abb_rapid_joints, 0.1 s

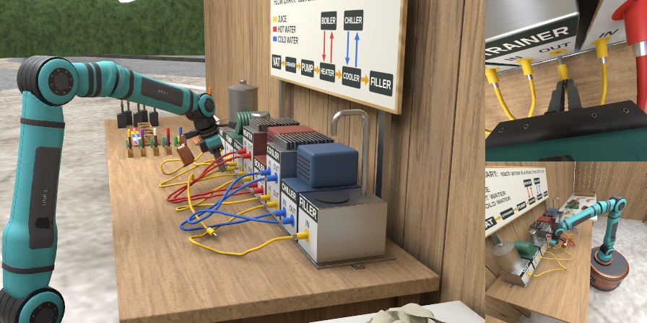R joints -31 7 102 -13 57 -138, 689 330 60, 32 -3 -95, -8 -100 0, 8. Base. Camera 180 -1419 536, 31 92 -24, 95 -32 -1
MoveAbsJ [-31.2,6.5,102.0,-13.3,56.6,-138.2], vmax, fine, tool0;
g_MoveTo 7.9;
Set_base [0.0,0.0,0.0];

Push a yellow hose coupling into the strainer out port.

MoveAbsJ [-30.6,7.3,101.0,-12.8,56.4,-139.0], vmax, fine, tool0;
g_MoveTo 0.4;
Set_base [0.2,0.0,0.0];
